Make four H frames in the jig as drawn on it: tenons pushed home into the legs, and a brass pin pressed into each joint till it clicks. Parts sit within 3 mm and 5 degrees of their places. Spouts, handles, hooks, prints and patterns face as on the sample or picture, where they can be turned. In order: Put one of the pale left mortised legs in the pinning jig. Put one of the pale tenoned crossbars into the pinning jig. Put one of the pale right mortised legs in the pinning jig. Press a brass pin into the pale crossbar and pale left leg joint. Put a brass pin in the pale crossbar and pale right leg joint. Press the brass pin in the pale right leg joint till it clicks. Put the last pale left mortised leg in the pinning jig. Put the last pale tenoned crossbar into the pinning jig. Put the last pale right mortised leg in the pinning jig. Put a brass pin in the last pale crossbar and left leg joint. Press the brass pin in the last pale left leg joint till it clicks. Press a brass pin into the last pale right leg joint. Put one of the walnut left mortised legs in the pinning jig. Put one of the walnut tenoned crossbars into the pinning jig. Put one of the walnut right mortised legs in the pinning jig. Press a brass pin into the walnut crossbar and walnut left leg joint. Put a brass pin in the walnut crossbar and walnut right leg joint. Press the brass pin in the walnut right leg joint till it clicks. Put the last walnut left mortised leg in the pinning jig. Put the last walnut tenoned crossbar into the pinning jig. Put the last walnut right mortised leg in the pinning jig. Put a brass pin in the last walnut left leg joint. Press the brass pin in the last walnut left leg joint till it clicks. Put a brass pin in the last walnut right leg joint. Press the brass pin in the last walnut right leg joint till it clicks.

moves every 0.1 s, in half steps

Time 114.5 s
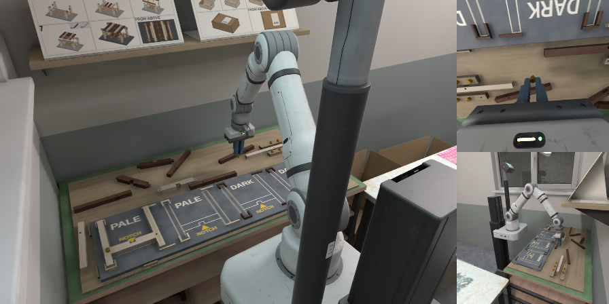C531 R507668527494599512411501454010e528548452

R438498405
R438498405
R438500405
R438500405
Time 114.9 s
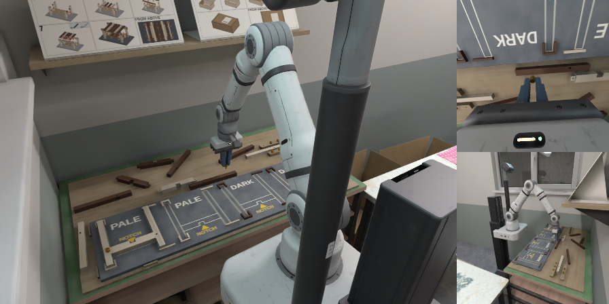C531 R493668505494599512411501454010e522542442

R438500405
R438500405
R438500405
R438500405
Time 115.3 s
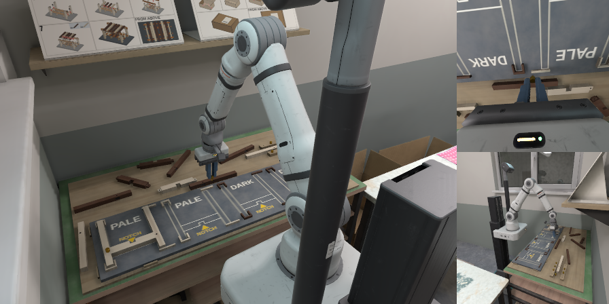C531 R482669488494599512411501454010e516538432

R438498404
R438498404
R438500405
R438500405
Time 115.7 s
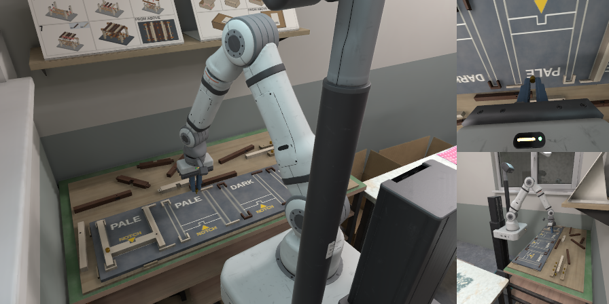C531 R468668467494599512411500454010e510535422

R438500405
R438500405
R438500405
R438502405
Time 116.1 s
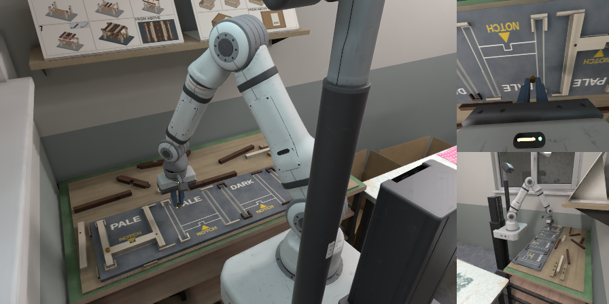C531 R455669448494599512411500454010e504535413

R439502408
R446506416
R455510430
R468514453
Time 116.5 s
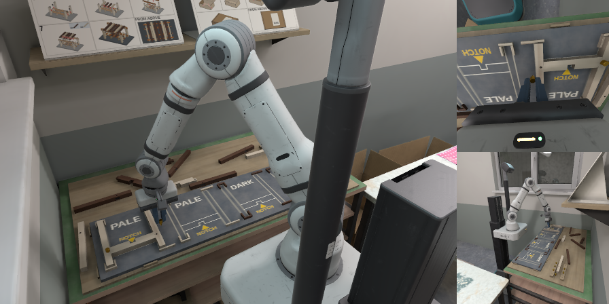C531 R445669432494599512411500454010e497536405

R482512473
R494508488
hold
R500500500
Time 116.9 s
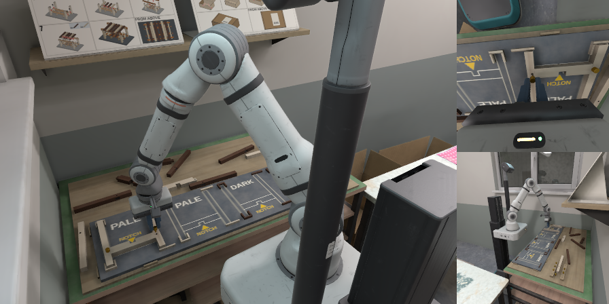C531 R441672427494599512411500454010e495538403

hold
hold
R500500500
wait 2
R501508502487500493500
R501516504478502489500
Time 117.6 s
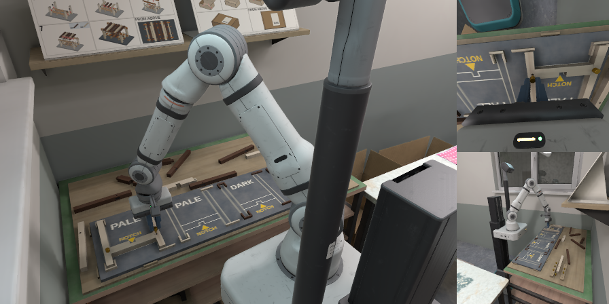C531 R442673427496600507411500454010e494538404

R499518504482502490500
R500514500493500496500
R500514498
R502520499
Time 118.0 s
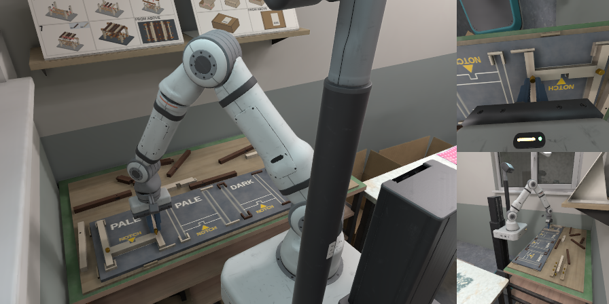C531 R441675427499600501411500454010e491541408

R502524500
R502526500
R502526500
hold
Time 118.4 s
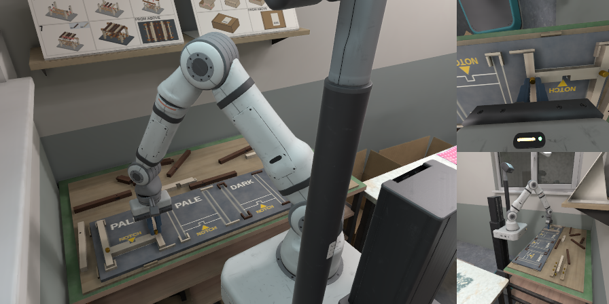C531 R441677427499600501411499454011e490542408

R502518500
hold
hold
hold
R500506500
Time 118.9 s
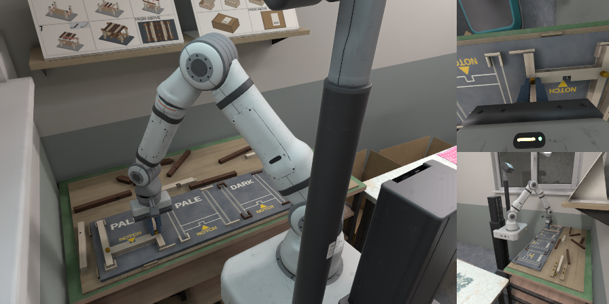C531 R441678427499600501411500454010e489543408

R498500500500500500510
R498500500500500500507
hold
hold
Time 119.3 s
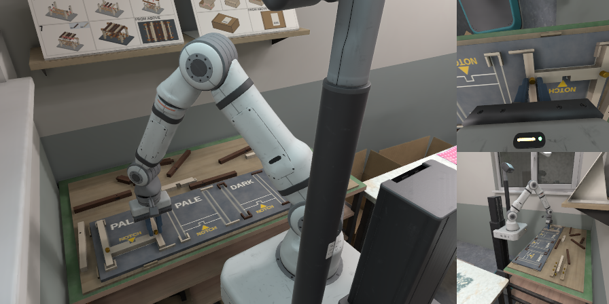C531 R441678427499600501411500454017e490543408

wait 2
R500496500
R500482500
R504468501
R516472502
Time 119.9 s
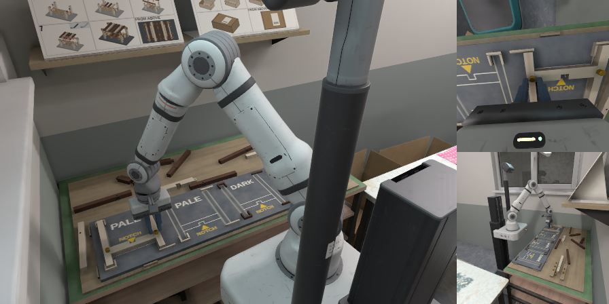C531 R441675427499600501411500454017e492541407

R526488502
R522506503
R510516502
R502520499
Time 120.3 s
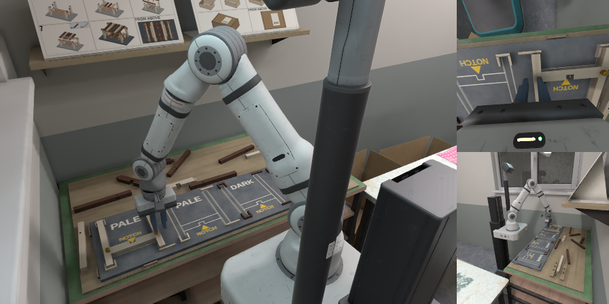C531 R445674428499600501411500454017e494539408

R499518498
R498518500
R498518500
hold
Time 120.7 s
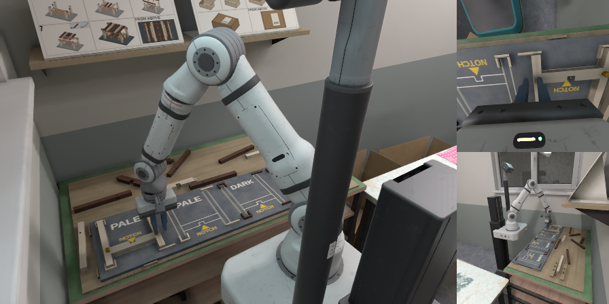C531 R445675428498600501411499454017e493540408

R500518500
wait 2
R498504500
R496490499
R478478497
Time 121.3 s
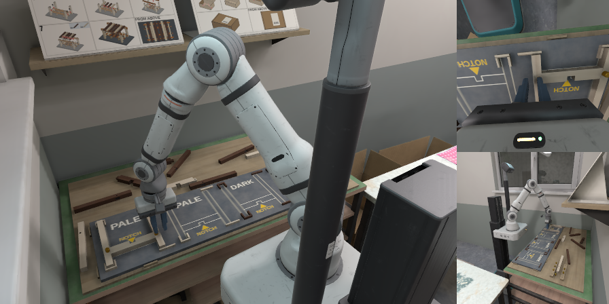C531 R445675428499600501411499454017e493540408

R458470494500502500512
R428480492500502502500
R406494490497502503500
R394500488497502505500
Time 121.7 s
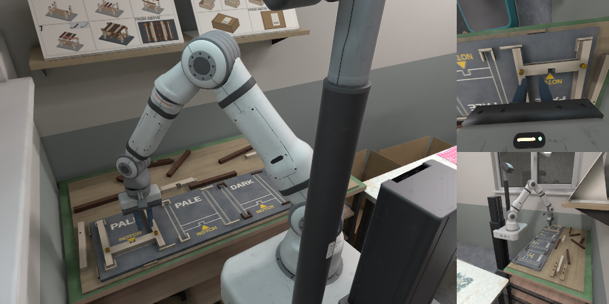C531 R432671426498600500411498455027e490542406

R392500487497504505500
R391500485498504508500
R390500487498502508500
R390502487497502505500
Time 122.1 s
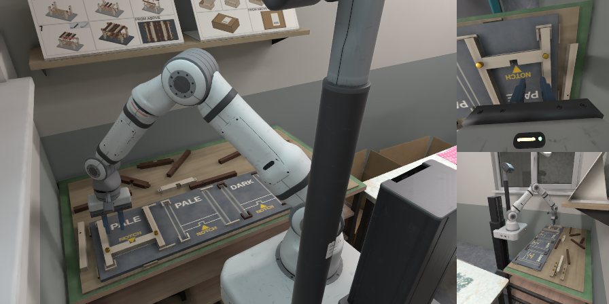C531 R412671424494600499410494457029e479551405

R394504488497502505500
R404514488499502506500
R420520490499502506500
R444524493499502504500
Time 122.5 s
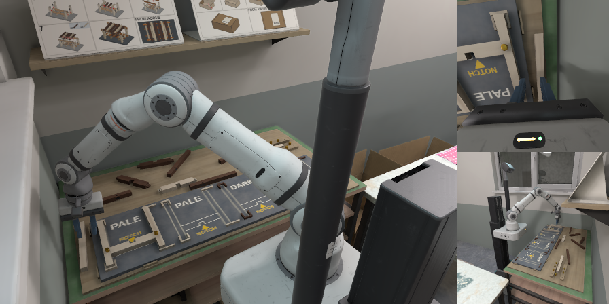C531 R392672421491600497410491458029e469562405

R468524497
R488516499
R496508499
hold
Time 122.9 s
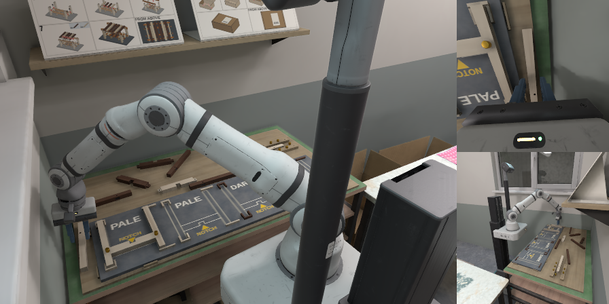C531 R386676421490599497409490459029e466567405

hold
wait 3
R502500500
hold
hold
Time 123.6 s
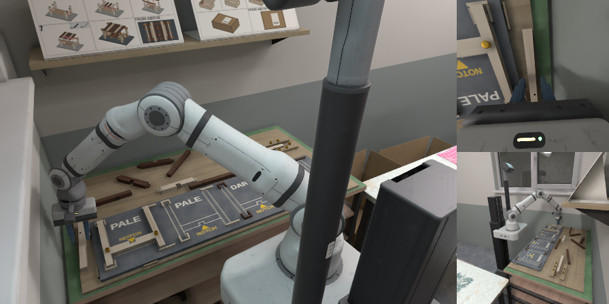C531 R386677421490599497409489459029e466566405

hold
R502514500
R502526500
R502534500
R500528500500500502470
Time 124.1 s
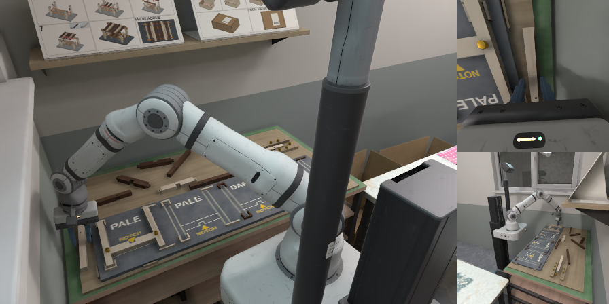C531 R386681421490599497409490459029e465569405

R500520500
R500510500
hold
hold
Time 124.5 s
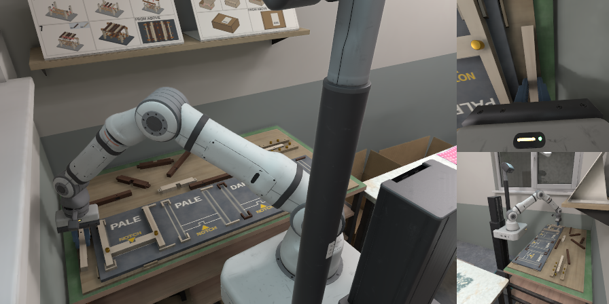C531 R386683421489599496409489459016e464570406

hold
hold
R502482500
R502460500
R506438501500492500500
